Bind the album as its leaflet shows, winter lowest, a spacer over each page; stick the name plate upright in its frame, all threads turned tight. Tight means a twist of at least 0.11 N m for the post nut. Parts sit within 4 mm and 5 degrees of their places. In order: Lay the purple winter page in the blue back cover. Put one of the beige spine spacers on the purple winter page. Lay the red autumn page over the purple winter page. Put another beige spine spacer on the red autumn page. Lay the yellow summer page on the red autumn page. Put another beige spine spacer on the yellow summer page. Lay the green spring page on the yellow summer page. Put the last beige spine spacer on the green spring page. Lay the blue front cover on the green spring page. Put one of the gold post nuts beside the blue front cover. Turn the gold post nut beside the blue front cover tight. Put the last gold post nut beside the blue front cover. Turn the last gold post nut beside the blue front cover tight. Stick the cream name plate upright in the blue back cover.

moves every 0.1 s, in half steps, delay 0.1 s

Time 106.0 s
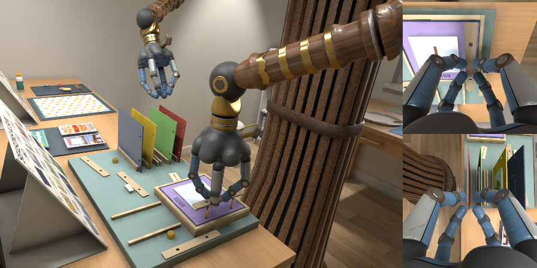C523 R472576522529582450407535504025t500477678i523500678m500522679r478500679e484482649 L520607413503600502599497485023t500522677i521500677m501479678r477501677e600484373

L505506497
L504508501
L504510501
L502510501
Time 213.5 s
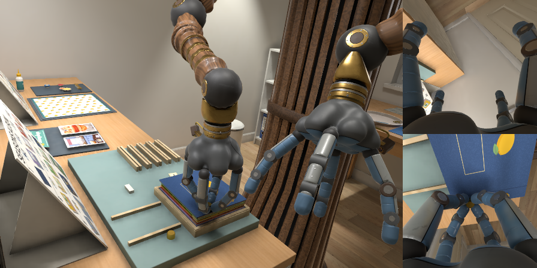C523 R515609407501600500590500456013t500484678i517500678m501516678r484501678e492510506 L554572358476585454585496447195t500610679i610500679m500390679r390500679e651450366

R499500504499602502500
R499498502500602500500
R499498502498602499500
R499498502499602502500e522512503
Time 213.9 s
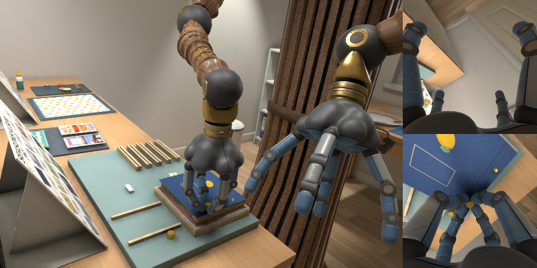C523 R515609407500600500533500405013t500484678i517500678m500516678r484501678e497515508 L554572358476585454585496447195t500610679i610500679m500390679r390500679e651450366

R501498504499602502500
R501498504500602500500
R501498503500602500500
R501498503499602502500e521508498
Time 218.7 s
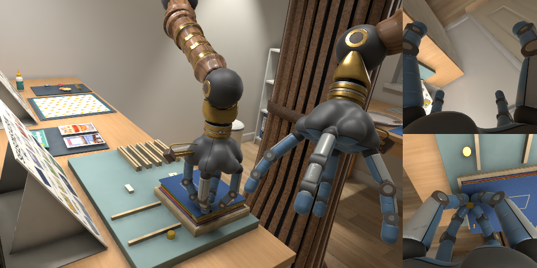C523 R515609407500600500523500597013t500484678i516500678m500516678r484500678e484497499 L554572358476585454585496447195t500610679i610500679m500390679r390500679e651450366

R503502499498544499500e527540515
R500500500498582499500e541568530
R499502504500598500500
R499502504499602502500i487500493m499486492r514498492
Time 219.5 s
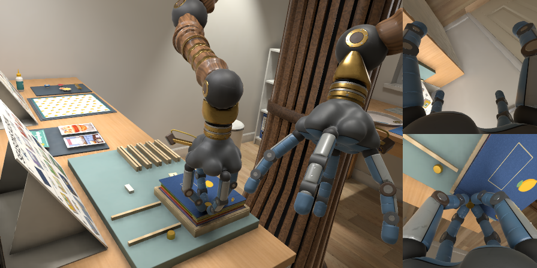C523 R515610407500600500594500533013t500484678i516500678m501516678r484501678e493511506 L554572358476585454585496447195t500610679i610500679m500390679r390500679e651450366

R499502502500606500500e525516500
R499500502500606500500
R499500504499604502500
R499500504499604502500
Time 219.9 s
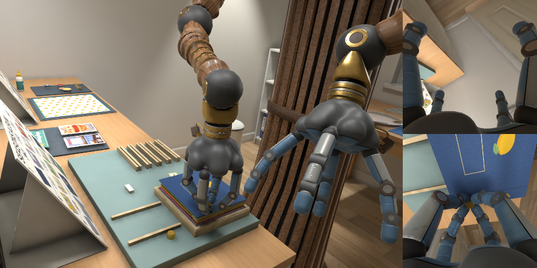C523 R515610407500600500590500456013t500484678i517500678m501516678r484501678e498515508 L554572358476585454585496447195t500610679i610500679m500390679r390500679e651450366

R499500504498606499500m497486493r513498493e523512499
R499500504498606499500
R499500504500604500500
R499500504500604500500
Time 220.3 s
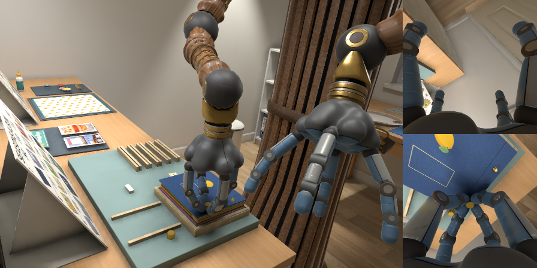C523 R515610407500600500541500409013t500484678i517500678m501516678r484500678e503519510 L554572358476585454585496447195t500610679i610500679m500390679r390500679e651450366

R499500502499604502500
R499500502499602502500
R499500502497602501500e520508496
R501500504497604501500
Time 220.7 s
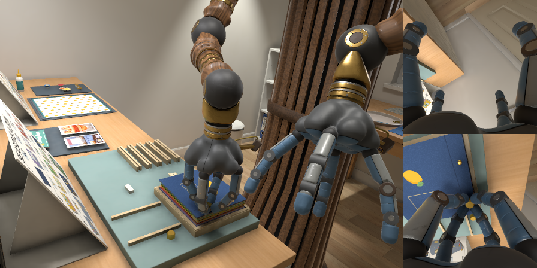C523 R515610407500600500455500411013t500484678i516499678m500516678r484500678e509523511 L554572358476585454585496447195t500610679i610500679m500390679r390500679e651450366

R501500504498604499500
R499500502500602500500
R501500503500602500500
R501500503499600502500
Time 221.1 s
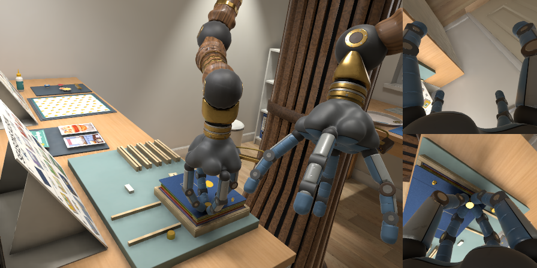C523 R515610407500600500408500460013t500484678i516500678m500516678r484500678e514525511 L554572358476585454585496447195t500610679i610500679m500390679r390500679e651450366

R501500503499598502500e514502494
R501500503497598501500
R499500502498598499500
R499500502498580499500
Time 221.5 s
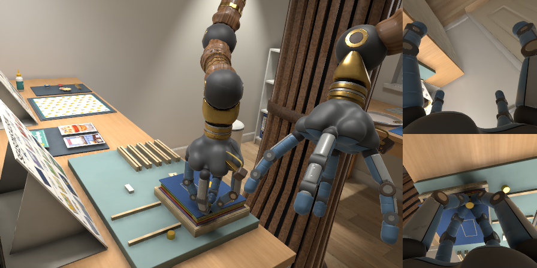C523 R515610407500600500406500534013t500484678i516500678m500516678r484500678e518527512 L554572358476585454585496447195t500610679i610500679m500390679r390500679e651450366

R501500503499540502500
hold
hold
R499498502500500500500t500508496i490501494m499490494r511499494
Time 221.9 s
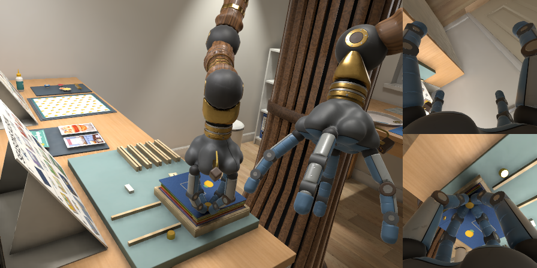C523 R515610407499600500431500573013t500484678i516500678m500516678r484500678e520527512 L554572358476585454585496447195t500610679i610500679m500390679r390500679e651450366

R499494502500502500500t500503499i496501498m500496498r504500498
R501492503498496499500t500499500i501500500m500501500r499500500
R501492503498480499500i501500500m500501500
R499492502500446500500t500498500i502500500m500501500r499500500
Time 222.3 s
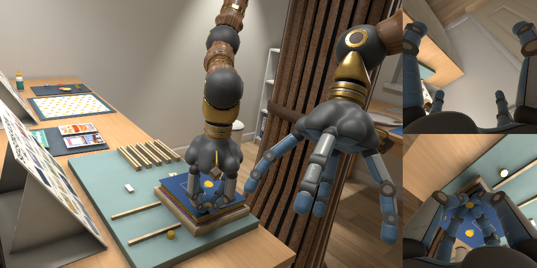C523 R515609407500600500431500572015t500483679i517500678m500517679r482500679e520527512 L554572358476585454585496447195t500610679i610500679m500390679r390500679e651450366

R499494502500414500500t500498499i502500499m500502499r498500499
R499498504500400500500t500495499i505500499m500505499r495500499e473486491
R501498504500398500500t500494500i506500501m500506500r494500500
R499498504500400500500i505500501
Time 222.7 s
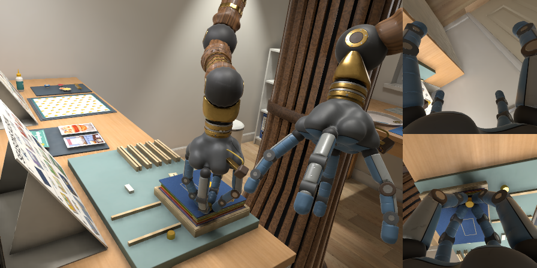C523 R515609407500600500403500524020t500480678i520500678m499520678r480500678e517526512 L554572358476585454585496447195t500610679i610500679m500390679r390500679e651450366

R501498503500400500500i503500501
R499498502500398500500
R499498502500398500500
R501498504503398499500e471480486
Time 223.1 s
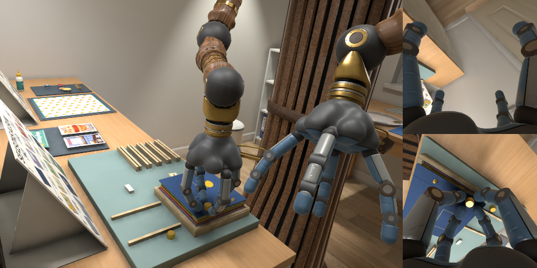C523 R515609407499600499414499449030t500475679i525500679m499524679r475500679e512525512 L554572358476585454585496447195t500610679i610500679m500390679r390500679e651450366

R501498504503398499500
R497498503500400500500
R501498503500400500500
R499496502500398500500
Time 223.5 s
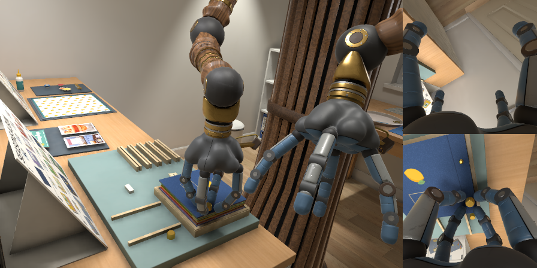C523 R515609407500600500475500403030t500475679i525500679m499525679r475500679e507522511 L554572358476585454585496447195t500610679i610500679m500390679r390500679e651450366

R501496504501398498500e473476485
R501498504501400498500
R499498502500400500500
R499498504500398500500
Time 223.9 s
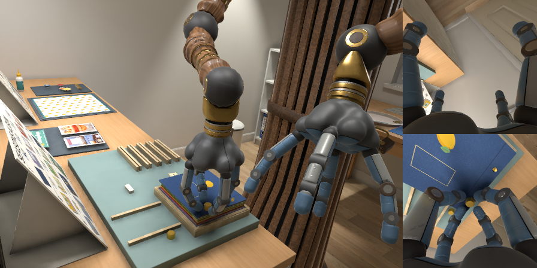C523 R515609407500600500551500414030t500475679i525500679m499525679r475500679e501518510 L554572358476585454585496447195t500610679i610500679m500390679r390500679e651450366

R499496502500398500500e474474483
R501498503500400500500
R499498504500400500500
R501498504500398500500
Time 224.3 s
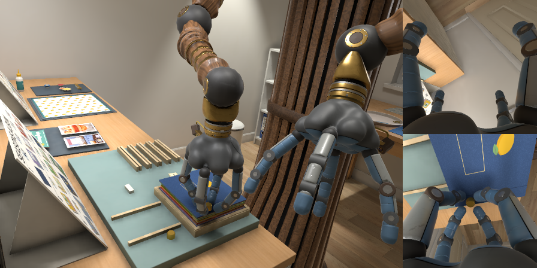C523 R515609407500600500597500474030t500475679i525500679m499525679r475500679e496514508 L554572358476585454585496447195t500610679i610500679m500390679r390500679e651450366

R501496503500398500500
R499496502500398500500e481470479
R499498504500400500500
R499498504500402500500
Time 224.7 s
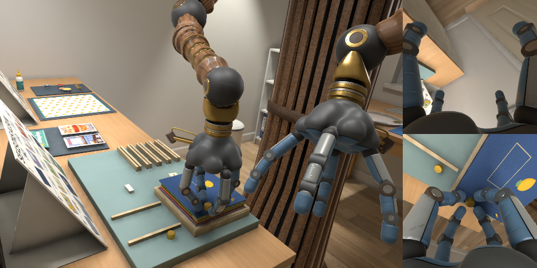C523 R515609407499600500587501550030t500475679i525500679m499525679r475500679e491509506 L554572358476585454585496447195t500610679i610500679m500390679r390500679e651450366

R501498503501402498500
R501498503501418498500t500505500i495500500m501495500r505500500
R501498503500444500500
R501500504500470500500t500505500i495500500r505500500
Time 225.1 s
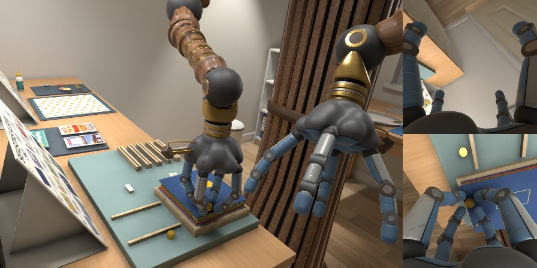C523 R515609407500600500533500594029t500476679i524500679m500524679r475500679e488505503 L554572358476585454585496447195t500610679i610500679m500390679r390500679e651450366

Rt500505500i495500500m500495500r505500500
Rt500505500i495500500m500495500r505500500
R501498503500504500500t500505500i495500500m500495500r506500500
R501498503500526500500t500500499i494500500m500499500r501500500e506500494
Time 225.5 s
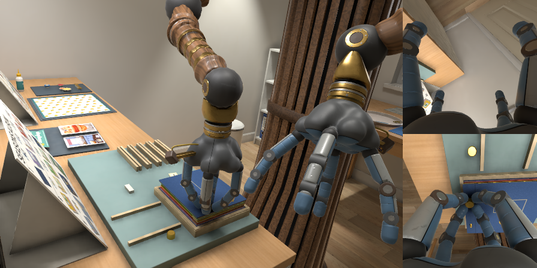C523 R515609407500600500520500598017t500482679i518500679m500518679r481500680e488504503 L554572358476585454585496447195t500610679i610500679m500390679r390500679e651450366

R501498504500564500500t500503498i496500497m500495497r505500497
R499498504500592500500t500506496i491500494m499490494r509500494
R501500503500600500500t500509496i488501492m499486492r514499492
R501498503499600502500e520516504
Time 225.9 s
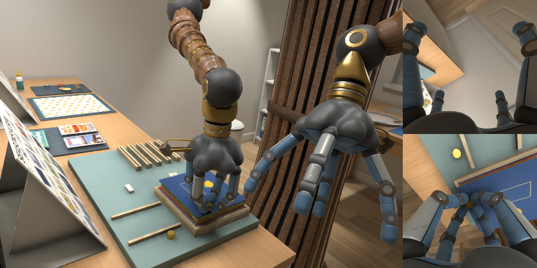C523 R515609407500600500559500581015t500483679i516499679m501517679r482500679e489507504 L554572358476585454585496447195t500610679i610500679m500390679r390500679e651450366

R501498503499600502500
R499498502500600500500m498487493
R499498504500600500500
R501498503499598502500
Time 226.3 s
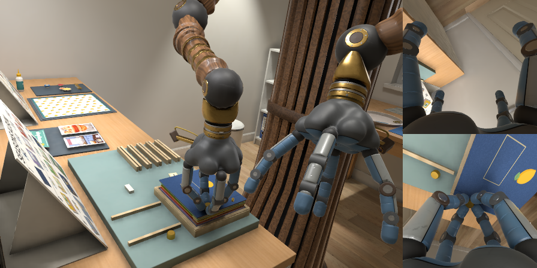C523 R515609407500600500599500517013t500484679i516500679m501517679r483501679e494512506 L554572358476585454585496447195t500610679i610500679m500390679r390500679e651450366

R501496503499598502500e520514502
R499498502498600499500
R499498502498600499500
R499496502499600502500
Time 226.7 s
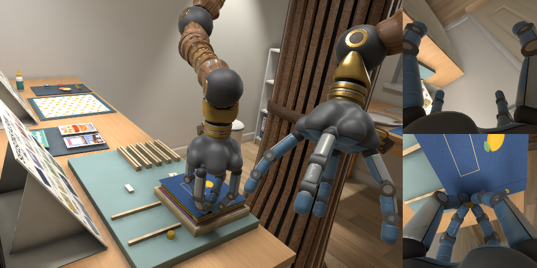C523 R515609407500600500583500444013t500484679i516500679m501517679r483500679e498516509 L554572358476585454585496447195t500610679i610500679m500390679r390500679e651450366

R499498502499600502500
R499498502500600500500e521508498
R499498504500600500500
R499498504500598500500i488502493r511498494
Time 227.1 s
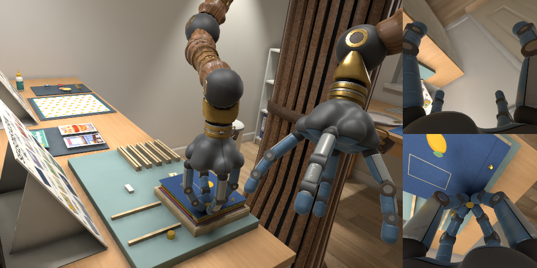C523 R515609407500600500521500402013t500484679i516500679m501517679r483500679e504520510 L554572358476585454585496447195t500610679i610500679m500390679r390500679e651450366

R499498504499598502500
R499498504499600502500
R499498502497600501500e520504496
R499498502498600499500
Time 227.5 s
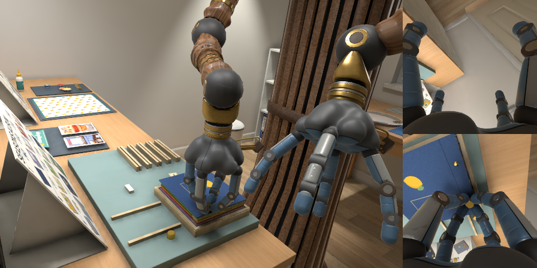C523 R515609407500600500447500415013t500484679i516500679m501517679r483499679e509523511 L554572358476585454585496447195t500610679i610500679m500390679r390500679e651450366

R499496502500600500500
R499498502499600502500
R499498504499598502500
R501496504500598500500
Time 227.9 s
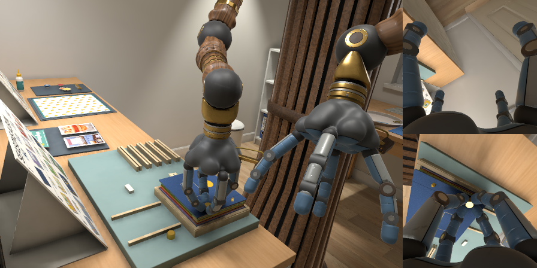C523 R515609407500600500403500476013t500483679i516500678m500516679r483499679e514525511 L554572358476585454585496447195t500610679i610500679m500390679r390500679e651450366

R501498503498600499500e514502496
R501498503497600501500t500509495i489501494m499488494r512501494
R501496503499600502500
R501498503500600500500
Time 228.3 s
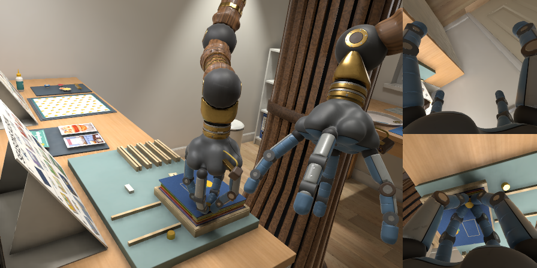C523 R515609407500600500413500549013t500484679i516500678m500516679r483499679e518527512 L554572358476585454585496447195t500610679i610500679m500390679r390500679e651450366

R501498503500598500500
R501498503499598502500
R501498504499570502500
R501498504500528500500
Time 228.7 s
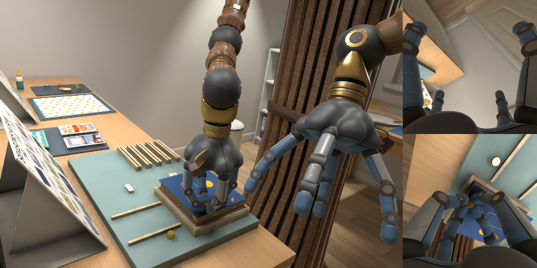C523 R515609407500600500471500596013t500484679i516500678m500517679r483500679e523528512 L554572358476585454585496447195t500610679i610500679m500390679r390500679e651450366

R501498503
hold
Rt500507496i490500495m499489494r511500494
R501496503499502502500t500503499i496500498m500495498r505500498
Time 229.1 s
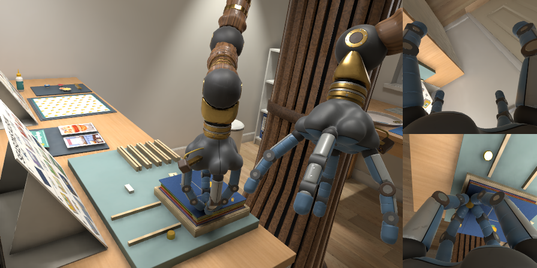C523 R515609407500600500483500599013t500484679i516500678m500517679r483500679e524528511 L554572358476585454585496447195t500610679i610500679m500390679r390500679e651450366

Rt500499500i501500500m500501500r499500500
R501494503500496500500
R501494503500488500500t500498500i501500500m500501500r498500500
R499496502498458499500t500498499i502500499m500502499r498500499
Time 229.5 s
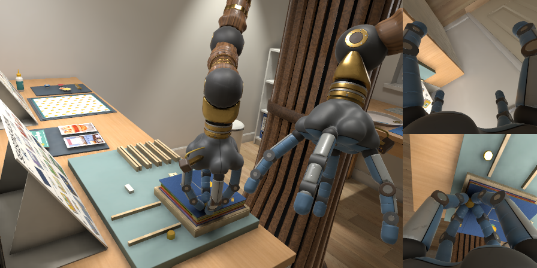C523 R515609407500600500482500598017t500482679i518500679m500519680r481500679e524528511 L554572358476585454585496447195t500610679i610500679m500390679r390500679e651450366

R499498504498424499500t500496499i504500499m500503499r496500499e478494495
R499498504500406500500t500494500i507500500m500507499r494500500
R499498504500402500500m500506500
R501498504500400500500i504500501
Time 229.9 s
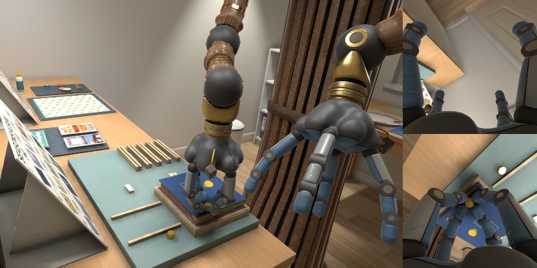C523 R515609407500600500438500578024t500478678i521500678m500522679r478500678e520527512 L554572358476585454585496447195t500610679i610500679m500390679r390500679e651450366

R501498504500400500500m500501500
R499498502500402500500t500499500e474486490
R499498502500402500500
R499496502500400500500
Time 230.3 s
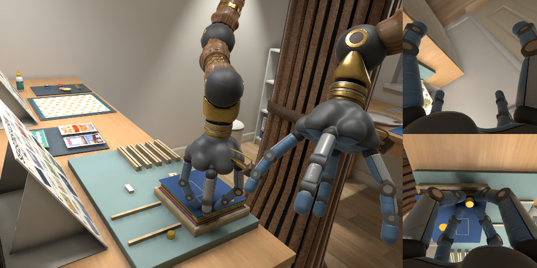C523 R515609407499600499400499504031t500475679i525500679m500526679r475500679e516526512 L554572358476585454585496447195t500610679i610500679m500390679r390500679e651450366

R501498504503400499500
R499498504503402499500
R499498502500402500500
R499498504500402500500e471484491
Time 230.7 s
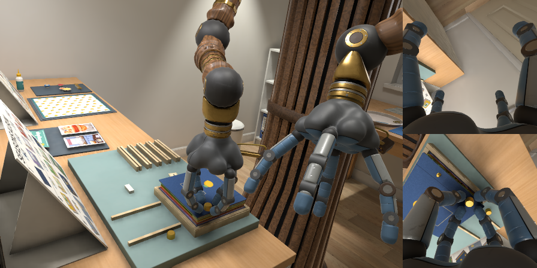C523 R515609407500600500419500441031t500475679i525500679m500526679r475500679e512524511 L554572358476585454585496447195t500610679i610500679m500390679r390500679e651450366

R501498504500402500500
R499496502501402498500
R501498503501400498500
R499496502500400500500
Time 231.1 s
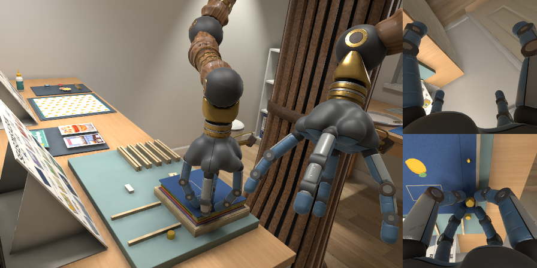C523 R515609407500600500491500400031t500475679i525500679m500526679r475500679e506522511 L554572358476585454585496447195t500610679i610500679m500390679r390500679e651450366

R501498504500402500500e475478486
R501498503500402500500
R499498502500402500500
R501498504500402500500
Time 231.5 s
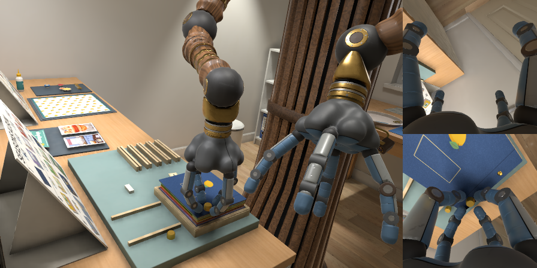C523 R515609407499600500562500422031t500475679i525500679m500526679r475500679e501518510 L554572358476585454585496447195t500610679i610500679m500390679r390500679e651450366

R501496504500400500500
R499496504500400500500e475474479
R499496502500402500500
R501498503500402500500
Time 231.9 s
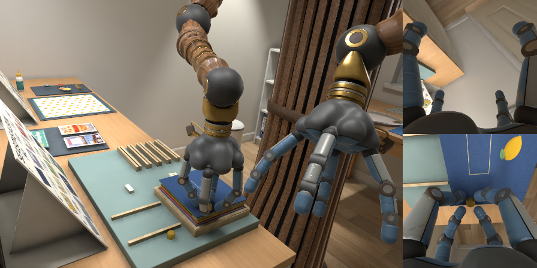C523 R515609407499600499599501487031t500475679i525500679m500526679r475500679e496514508 L554572358476585454585496447195t500610679i610500679m500390679r390500679e651450366

R501498503503400499500
R499496502500400500500
R501498504500402500500e483472482
R501498504500402500500
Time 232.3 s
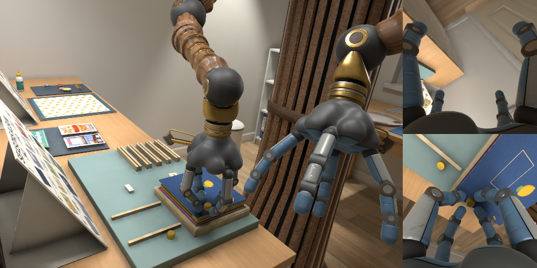C523 R515609407499600500581501559031t500475679i525500679m500526679r475500679e491510506 L554572358476585454585496447195t500610679i610500679m500390679r390500679e651450366

R499496502500404500500t500502500i498500500m500499500r502500500
R501498504501424498500t500505500i495500500m500495500r506500500
R499500504501452498500
R501502504500478500500t500505500i495500500m500495500r506500500
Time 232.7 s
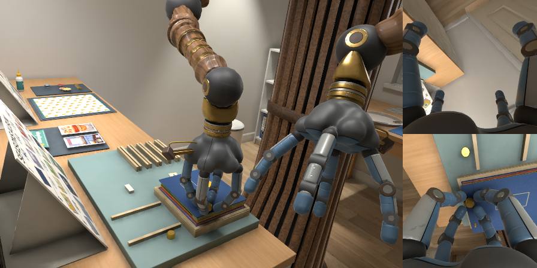C523 R515609407500600500534500594028t500477679i524500679m500524679r476500679e488505503 L554572358476585454585496447195t500610679i610500679m500390679r390500679e651450366

Rt500505500i495500500m500495500r506500499
R501496503500502500500t500505500i495500500m500495500r506500499
R499498502500506500500t500505500i494500500m500495500r501500499
R499498502500536500500t500500499i497500499m500499499
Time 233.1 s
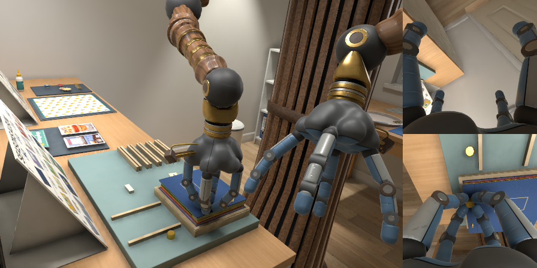C523 R515609407500600500525500597016t500483679i518500680m500519680r482500680e488504503 L554572358476585454585496447195t500610679i610500679m500390679r390500679e651450366

R499498504498576499500t500503498i495500497m500494497r507500497
R501500504498596499500t500506496i491500494m499489494r512500494e517518505
R501498503500600500500t500509496i488501493m498486493r515500493
R501498503500600500500t500508496m498487493
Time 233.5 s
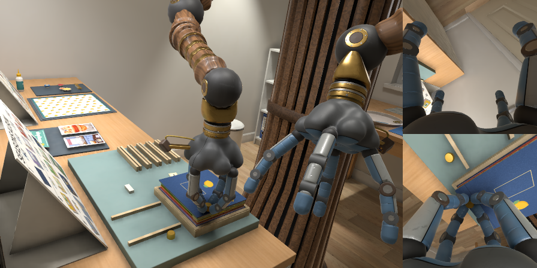C523 R515609407500600500573500568014t500484678i516499679m501518679r482500679e490507505 L554572358476585454585496447195t500610679i610500679m500390679r390500679e651450366

R501498503500600500500i489502494m497487493
R501498503500600500500r514499493
R501498503499600502500e521514500
R501498503499598502500
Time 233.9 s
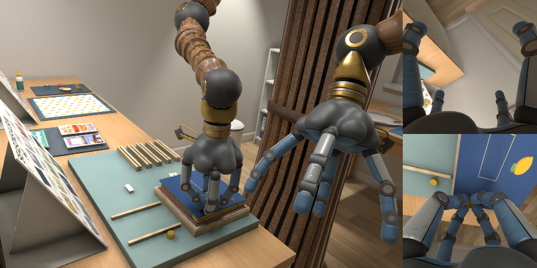C523 R515609407500600500600500497014t500485678i516499679m501518679r483500679e494513507 L554572358476585454585496447195t500610679i610500679m500390679r390500679e651450366

R501498503500598500500
R499498502500600500500
R499498502499600502500
R499498502499600502500i489503494m496487493r513500493
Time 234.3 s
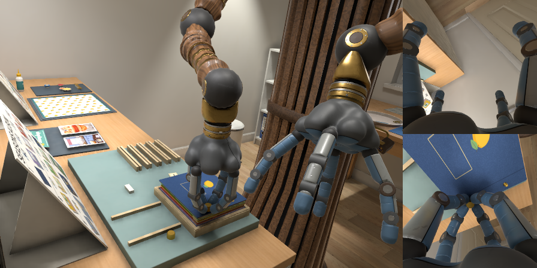C523 R515609408500600500570500429014t500485678i516499679m502518679r483500679e499517509 L554572358476585454585496447195t500610679i610500679m500390679r390500679e651450366

R499498502498600499500e520510498
R499498502498600499500
R497498501499598502500
R497498501499598502500
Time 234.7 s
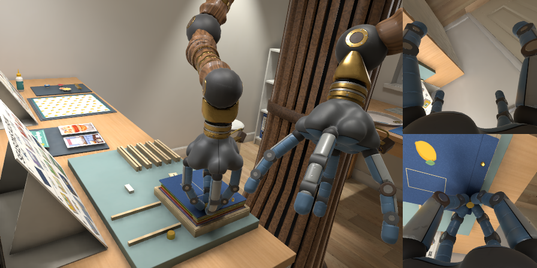C523 R515609408500600500502500400014t500485678i516500679m501518679r483500679e504520510 L554572358476585454585496447195t500610679i610500679m500390679r390500679e651450366

R497498501500600500500
R497498501500600500500
R497498501499600502500m496487493r513501493e518506497
R497498501499600502500
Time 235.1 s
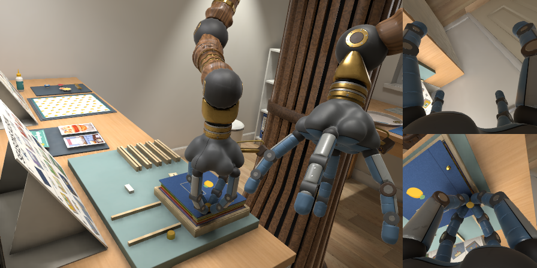C523 R516609407501600500432501427014t500484679i516500679m501518679r483499679e510523511 L554572358476585454585496447195t500610679i610500679m500390679r390500679e651450366

R497498501497600501500
R497498503497600501500
R497498503499600502500
R497498503500600500500e515498492
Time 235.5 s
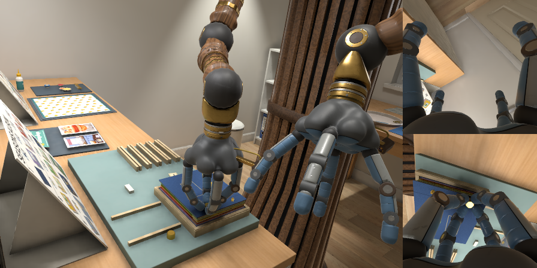C523 R515609407500600500400500495014t500484679i516500679m500517679r483499679e515526512 L554572358476585454585496447195t500610679i610500679m500390679r390500679e651450366

R499498502500598500500
R499498502499598502500
R499498504499600502500
R501498504499600502500
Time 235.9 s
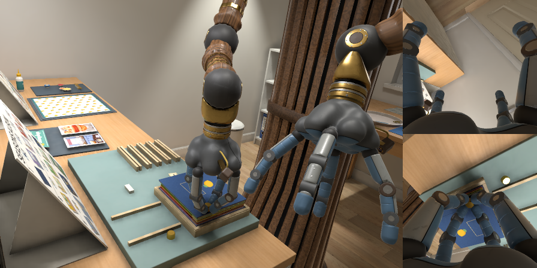C523 R515609407500600500424500565014t500484679i516500679m500517679r483499679e519526511 L554572358476585454585496447195t500610679i610500679m500390679r390500679e651450366

R501498504499600502500
R501498504499592502500
R501500503500556500500
R501498503500520500500e496496494
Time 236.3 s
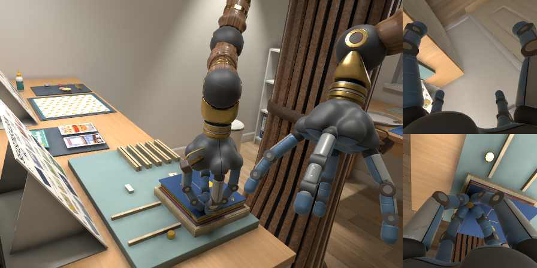C523 R515609407500600500484500599014t500484679i516500679m500517679r483500679e523528511 L554572358476585454585496447195t500610679i610500679m500390679r390500679e651450366

hold
Rt500506497i492502496m497489494r512501494
Rt500503498i495502497m498493496r508501496
Rt500501499i498501499m499498499r503500499
Rt500499500i501500500m500501500r499500500
R501496504500496500500t500499500
